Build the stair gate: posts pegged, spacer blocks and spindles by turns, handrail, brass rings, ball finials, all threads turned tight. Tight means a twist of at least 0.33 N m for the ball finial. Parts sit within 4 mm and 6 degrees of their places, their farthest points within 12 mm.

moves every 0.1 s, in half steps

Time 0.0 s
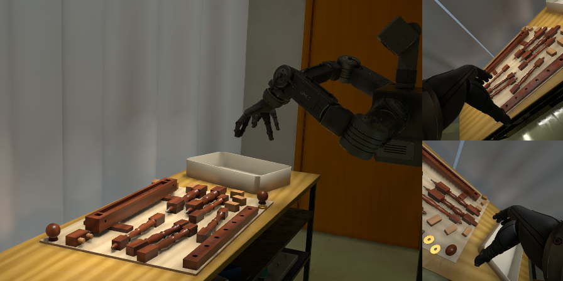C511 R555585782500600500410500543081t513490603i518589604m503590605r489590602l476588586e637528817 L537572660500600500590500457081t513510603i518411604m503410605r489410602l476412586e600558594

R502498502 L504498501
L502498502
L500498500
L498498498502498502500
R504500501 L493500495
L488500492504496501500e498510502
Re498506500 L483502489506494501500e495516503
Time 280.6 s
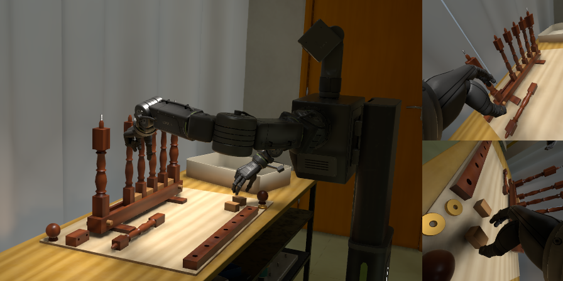C511 R535646770470593522432495427054t513506605i520573606m505573606r492534556l482533550e624566793 L454587645508594534560523424054t513494605i520428606m505428605r492466555l482467550e518554562

L496544388509532494500
L496536409507526496500
L497528429505520497500
L498518455502514498500
L501508477
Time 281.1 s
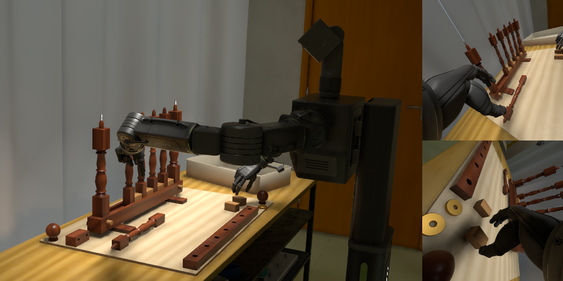C511 R535646770470593522432495427054t513506605i520573606m505573606r492534556l482533550e624566793 L454593629516592537549525416054t513494605i520428606m505428605r492466555l482467550e522558559

hold
hold
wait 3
L502500502
R500498502
hold
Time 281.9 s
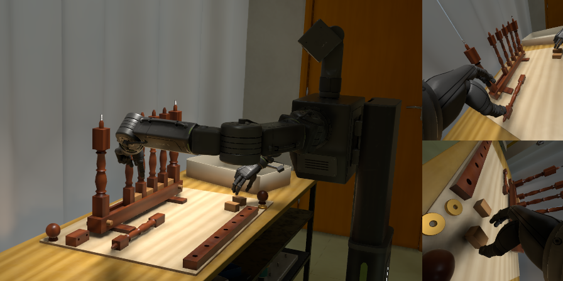C511 R535646770470593522432495427054t513506605i520573606m505573606r492534556l482533550e624566793 L454593629516592536548524416054t513494605i520428606m505428605r492466555l482467550e522558559

L502498502
R502500500
hold
hold
R504508501t500502500i500498500m500497500
R504516501t500505500i500496500m500495500
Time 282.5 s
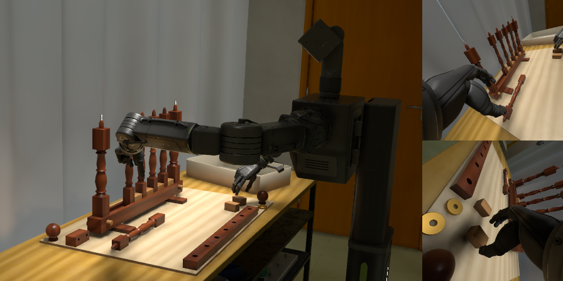C511 R535646770470593522432495427052t513507605i520572606m505572606r492534556l482533550e623566794 L454593629516592536548524416054t513494605i520428606m505428605r492466555l482467550e521558559

R504526501i500496500 L502500500
R502532500t500504500i500495500m500495500
R502534500t500504500i500495500m500494500
R502532500t500504500i500495500m500494500
R504524499t500504500i500495500m500494500
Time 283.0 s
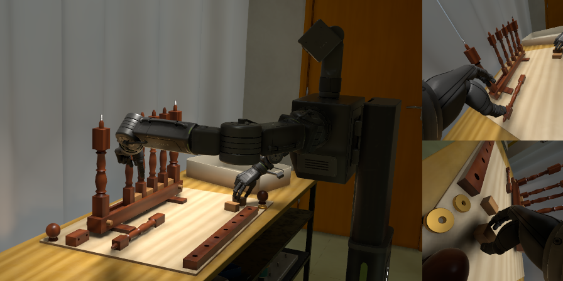C511 R535653770470593522432495427038t513513605i520564606m505563606r492534556l482533550e621568794 L454594629516592536548524416054t513494605i520428606m505428605r492466555l482467550e521558559

Rt500504500i500494500m500494500
R502504500t500504500i500494500m500494500
Rt500505500i500494500m500494500
Rt500505500i500494500m500494500
Rt500500499i500494500m500499499
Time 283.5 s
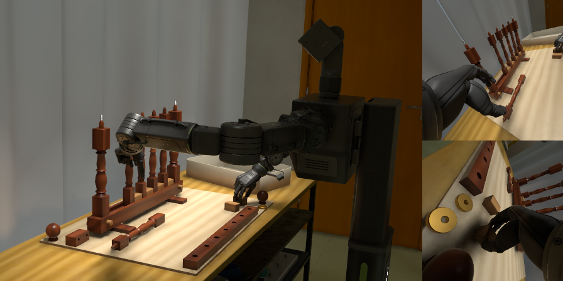C511 R535654770470593522432495427027t513517605i520557606m505556607r492534556l482533550e620568794 L454594629516592536548524416054t513494605i520428606m505428605r492466555l482467550e521558559

Rt500505499i500498499m500497498
Rt501510498i499497499m500495498r500500498l501500499
R502486500t501516497i499496498m500494498l501500498
R502464500r500500497
R502438500i499494498m500493497l500500498
